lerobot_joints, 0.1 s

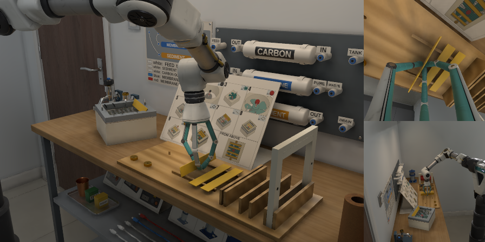R joints 30 97 -63 95 -94 59 -68, 308 -600 36, -5 -11 -99, -33 -94 12, 4, tips 0 -11 197, 6 4 197, -6 4 197. Torso joints 479. Base. Camera -600 -951 513, 86 39 -32, 41 -91 -1
{"j1.pos": 30.0, "j2.pos": 96.5, "j3.pos": -63.1, "j4.pos": 94.7, "j5.pos": -94.1, "j6.pos": 59.3, "j7.pos": -67.9, "grip.pos": 2, "thumb_x.pos": 0.0, "thumb_y.pos": -11.3, "thumb_z.pos": 197.3, "index_x.pos": 6.0, "index_y.pos": 3.6, "index_z.pos": 197.1, "middle_x.pos": -6.2, "middle_y.pos": 3.9, "middle_z.pos": 196.7, "t1.pos": 479.2, "forward.pos": 0.0, "left.pos": 0.0, "turn_left.pos": 0.0}

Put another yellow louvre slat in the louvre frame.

{"j1.pos": 30.4, "j2.pos": 97.2, "j3.pos": -62.5, "j4.pos": 95.6, "j5.pos": -93.8, "j6.pos": 60.4, "j7.pos": -67.7, "grip.pos": 2, "thumb_x.pos": 0.0, "thumb_y.pos": -10.4, "thumb_z.pos": 196.9, "index_x.pos": 5.9, "index_y.pos": 3.3, "index_z.pos": 197.1, "middle_x.pos": -6.2, "middle_y.pos": 3.6, "middle_z.pos": 196.7, "t1.pos": 479.3, "forward.pos": 0.0, "left.pos": 0.0, "turn_left.pos": 0.0}
